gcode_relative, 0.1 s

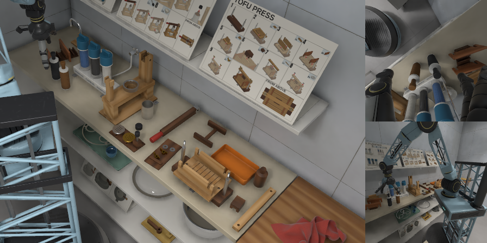R 646 -146 190, 3 -11 -99, 99 -15 5, 152, tips 0 -93 176, 30 125 157, 0 91 178, -30 125 157. Camera -1097 -153 1422, 66 -27 -70, -30 -95 9

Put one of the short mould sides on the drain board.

G91 G1 X20.7 Y8.2 Z-8.6 A0.7 B0.2 C1.5 S152.3
